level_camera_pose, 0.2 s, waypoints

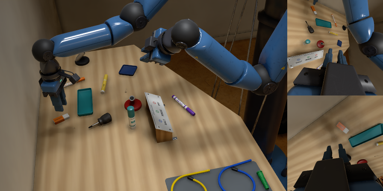R -344 763 901, 0 100 0, 16 0 99, 24. L -32 588 920, -50 63 59, 17 -59 79, 20. Base. Camera 1681, -4 63 77, 100 7 0
R414691475500600500516500599024 L492647480450563559517441579020 B500500500

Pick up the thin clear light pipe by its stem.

R414696475 L492652480
